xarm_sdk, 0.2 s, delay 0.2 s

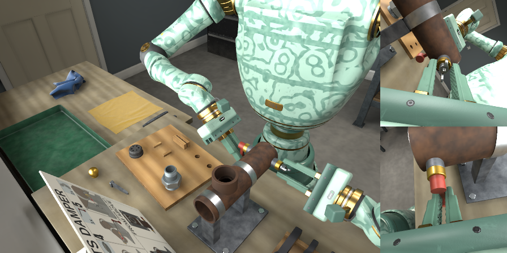R 384 32 94, 3 75 -66, 100 -4 0, 7. L 390 157 129, -5 -100 0, -65 3 76, 23. Base. Camera 847 306 609, -56 -55 -62, -67 74 -5
right.set_servo_cartesian([383.9, 32.1, 93.6, 179.8, -48.7, 87.9])
right.set_gripper_position(57)
left.set_servo_cartesian([389.9, 157.4, 129.4, 90.1, -40.3, -3.0])
left.set_gripper_position(181)
base.move(0.0, 0.0, 0.0)

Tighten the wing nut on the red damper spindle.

right.set_servo_cartesian([383.6, 33.1, 92.3, 179.8, -48.5, 87.9])
right.set_gripper_position(3)
left.set_servo_cartesian([390.0, 157.4, 128.9, 90.1, -40.1, -2.8])
left.set_gripper_position(0)
base.move(0.2, 0.0, 0.0)
